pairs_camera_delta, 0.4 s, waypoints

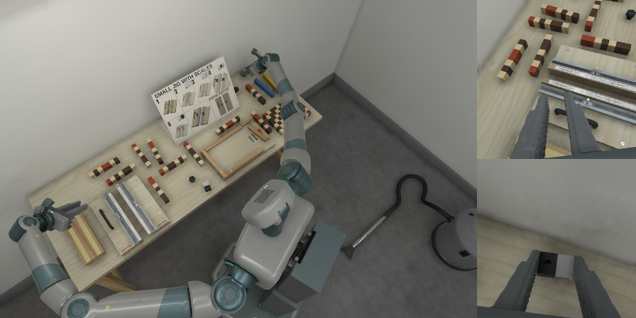R 37 -515 1911, -51 -1 86, 64 -67 38, 46. L -630 187 1301, 24 -16 96, 92 36 -17, 22. Base. Camera 1472, 2 -47 -88

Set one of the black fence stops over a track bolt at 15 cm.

R: position x=+7 y=+64 z=-107 rotation rx=+0.0 ry=+0.3 rz=+1.0 grip=-10 | L: position x=+0 y=+0 z=+0 rotation rx=+0.0 ry=-0.1 rz=+0.0 | base forward=+0 left=+0 turn_left=+0.0
